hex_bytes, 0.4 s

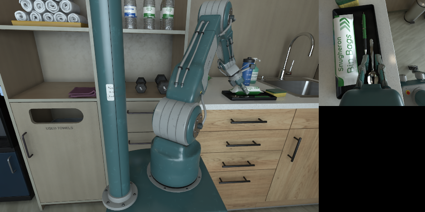R 472 267 910, 65 76 -1, 0 -2 -100, 14. Base. Camera 311, 1 37 93, 100 -2 0

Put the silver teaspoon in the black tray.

9B88E34EA8047FA8053F6800800800
